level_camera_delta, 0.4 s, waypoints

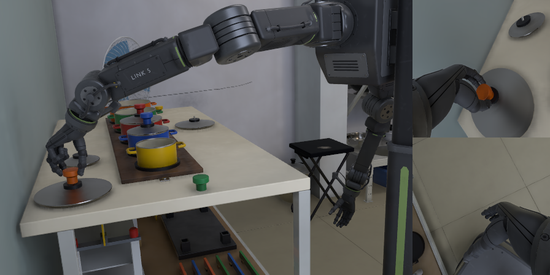R 467 736 1538, -69 64 -34, 40 73 55, 81, tips 13 -10 103, 18 89 104, 3 90 105, -11 90 102, -24 88 86. L -313 271 874, 2 100 -1, 95 -2 -31, 33, tips 11 -17 104, 21 -62 105, 4 -63 104, -8 -34 48, -18 -34 43. Base. Camera 1177, -1 24 97, 100 6 0

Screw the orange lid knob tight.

R500500500501498500500i500500500r500500500 L498498500499415502507t500505500i500497500m500497501r500500502l501501503 B500501500
